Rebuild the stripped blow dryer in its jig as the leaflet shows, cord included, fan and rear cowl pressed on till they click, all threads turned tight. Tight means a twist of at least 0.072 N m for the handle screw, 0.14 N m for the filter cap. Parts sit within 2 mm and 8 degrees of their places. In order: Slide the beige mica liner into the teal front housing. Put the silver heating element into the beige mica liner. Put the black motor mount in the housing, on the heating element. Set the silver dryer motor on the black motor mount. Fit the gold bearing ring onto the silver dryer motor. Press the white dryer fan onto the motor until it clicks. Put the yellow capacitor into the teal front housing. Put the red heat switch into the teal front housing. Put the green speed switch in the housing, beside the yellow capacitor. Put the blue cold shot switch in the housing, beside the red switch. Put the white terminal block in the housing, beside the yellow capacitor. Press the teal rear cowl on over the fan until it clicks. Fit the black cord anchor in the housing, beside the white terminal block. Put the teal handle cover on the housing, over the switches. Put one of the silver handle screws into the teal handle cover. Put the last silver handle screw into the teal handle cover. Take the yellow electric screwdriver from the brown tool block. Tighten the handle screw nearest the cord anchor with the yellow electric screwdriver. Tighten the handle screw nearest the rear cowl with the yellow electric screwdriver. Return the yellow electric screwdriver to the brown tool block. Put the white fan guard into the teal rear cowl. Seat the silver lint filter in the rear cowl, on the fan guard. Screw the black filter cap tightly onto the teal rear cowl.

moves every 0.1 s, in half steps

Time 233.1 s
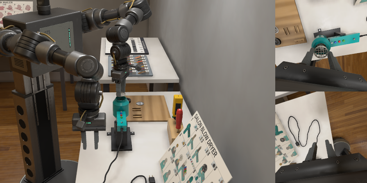C526 R464667483500600500400500493029e413585516 L486669598501600501466501406046e507576650

L501506502
hold
L498502501
hold
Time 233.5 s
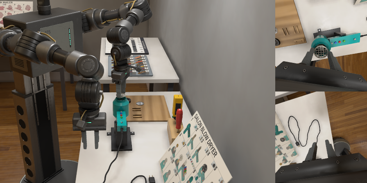C526 R465667483500600500400500493029e413585516 L486670598500600500466500406046e507577650

hold
hold
hold
L501508502
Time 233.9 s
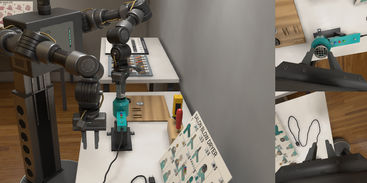C526 R465667483500600500400500493029e413585516 L486670598500600500466500406046e507577650

L501518502
L500520500
L500512500
L500506500
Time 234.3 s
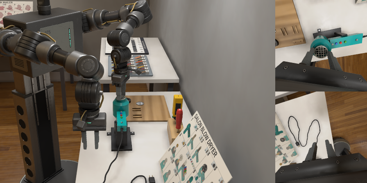C526 R465667483500600500400500493029e413585516 L486673598500600500466500406046e507579649

L501502502500500500510
L501502502
hold
hold
L500498500
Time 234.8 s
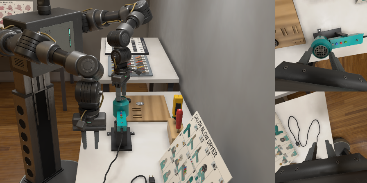C526 R465667483500600500400500493029e413585516 L486674598500600500466500406056e508580650

L500494500
L500488500
L500486500
L500486500
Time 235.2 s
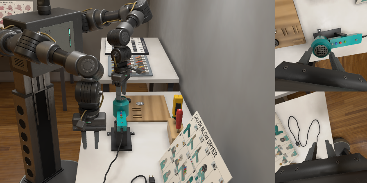C526 R465667483500600500400500493029e413585516 L486672598500600500466500406056e507578650

hold
L498496501
hold
hold
L500500500
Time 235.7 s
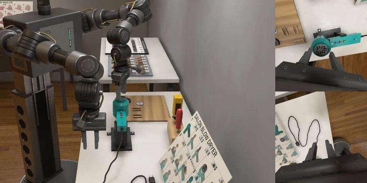C526 R465667483500600500400500493029e413585516 L486671598500600500466500406056e507578650

L503488508
L505468519
L515470546500500500505
L524498578
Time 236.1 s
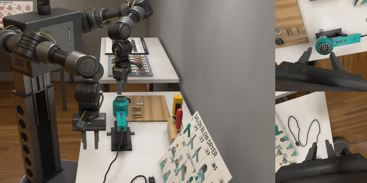C526 R464667483500600500400500493029e413585516 L488667603500600500466500406061e509575654

L532526605e542510587
L535538613e543518595
L535540613500502500500e538522599
L532540612e535530602
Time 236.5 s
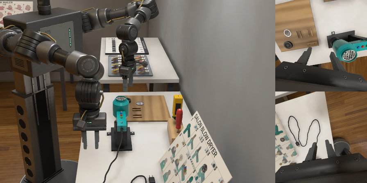C526 R465667483500600500400500493029e413585516 L494674625500600499465500406061e517578673

L532538610e526526601
L532538610
L534540609501502502500
L534540611
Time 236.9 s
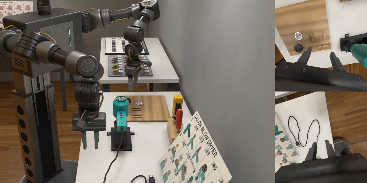C526 R465667483500600500400500493029e413585516 L501682647500600500465499407061e522584694

L534538611
L532538612
L531546608501502497500e486536614
L530558600
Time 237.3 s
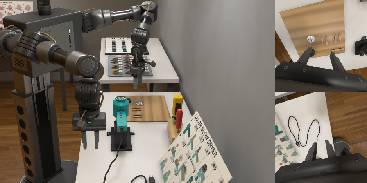C526 R465667483500600500400500493029e413585516 L507690668500600500464500407061e521592718

L527574584e482566583
L522594565
L513598542
L506584521
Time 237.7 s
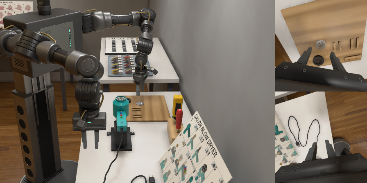C526 R465667483500600500400500493029e413585516 L511708680500600500463500407061e518604730

L500558506500500500500
L500530500
L499512498
L500504500
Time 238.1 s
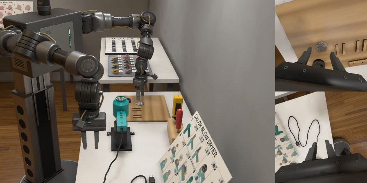C526 R465667483500600500400500493029e413585516 L511714680500600500463500407061e518609730

hold
L500500500
hold
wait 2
L499518498500500500497
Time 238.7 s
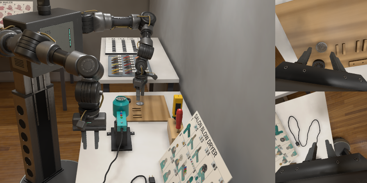C526 R465667483500600500400500493029e413585516 L511714680500600500463500407061e518610730

L499538498
L499548498e499540496
L499542498
L498528501
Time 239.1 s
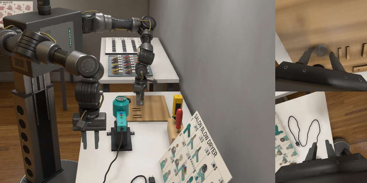C526 R465667483500600500400500493029e413585516 L511723680500600500463500407058e518616728

L500514500
hold
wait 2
L500500500500500500497
hold
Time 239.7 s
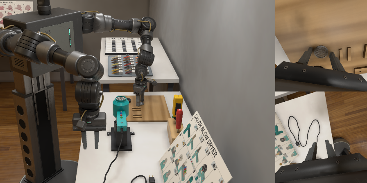C526 R465667483500600500400500493029e413585516 L511724680500600500463500407058e518617728

hold
L500500500500500500497
hold
L500500500500500500497
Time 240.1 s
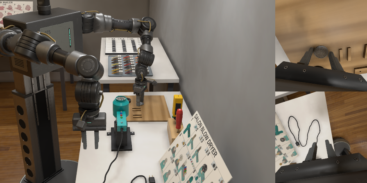C526 R465667483500600500400500493029e413585516 L511724680500600500463500407053e518617728

hold
L498498501500500500497
hold
L500500500500500500497
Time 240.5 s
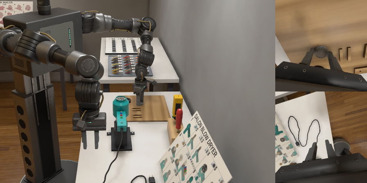C526 R465667483500600500400500493029e413585516 L511724680500600500463500407046e518617728

hold
hold
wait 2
L499472496
L497444491
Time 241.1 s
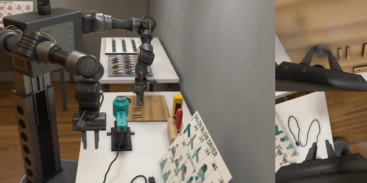C526 R465667483500600500400500493029e413585516 L511721679500600500463500407046e518616728

L492418471
L483414453
L478420427
L473432414e525460412
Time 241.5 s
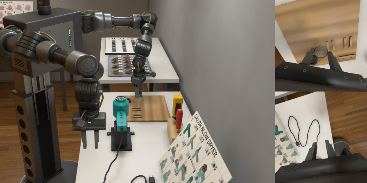C526 R465667483500600500400500493029e413585516 L508705669500600500463500407046e520608723

Re500500500 L470440407500498500500e522458398
L470442407
L470444407
L470442407
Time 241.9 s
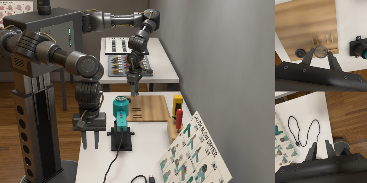C526 R465667483500600500400500493029e413585516 L502693650500600500464500407046e524600703

L469442405501498502500e496444395
L472442406e484430393
L472442406e478436399
L470442407e475450407
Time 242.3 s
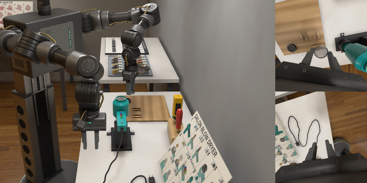C526 R465667483500600500400500493029e413585516 L496682632500600500465500406046e522589683

L470442407
L471444408500498500500
L471444408e456440416
L470444407e451436420
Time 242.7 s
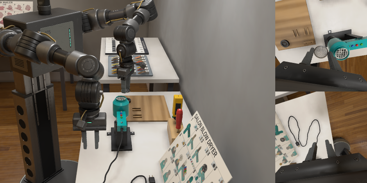C526 R465667483500600500400500493029e413585516 L490671614500600501466501406046e515579666

L469450405e450452422
L471462408498498501500
L481494437
L491526469
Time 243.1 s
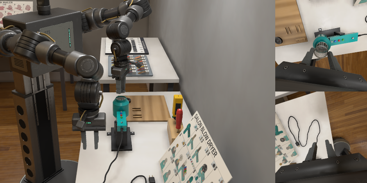C526 R464667483500600500400500493029e413585516 L485666598500600500467500406046e507573652

L498534494
L503520501
L501508502
hold
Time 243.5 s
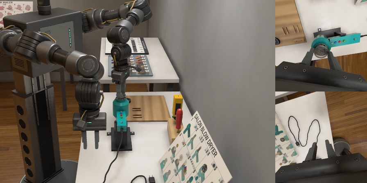C526 R465667483500600500400500493029e413585516 L486670598500600500467500406046e507577650

hold
hold
hold
L502510499
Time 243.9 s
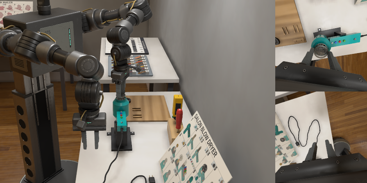C526 R465667483500600500400500493029e413585516 L485670598500600500467500406046e507577650

L502520499
L502522499
L502514499
L500506500
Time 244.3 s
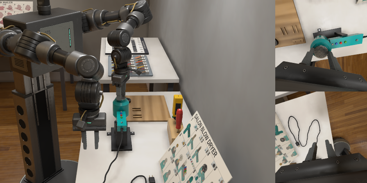C526 R465667483500600500400500493029e413585516 L486674598500600500467500406046e508579650

L500502500499500498510
hold
L500500500
hold
hold
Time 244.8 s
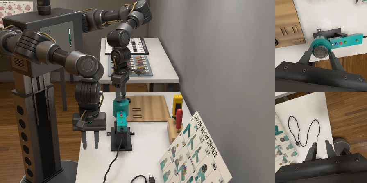C526 R465667483500600500400500493029e413585516 L486674598500600500467500406056e508580649

L500494500
L498488501
L498484501
L501486502
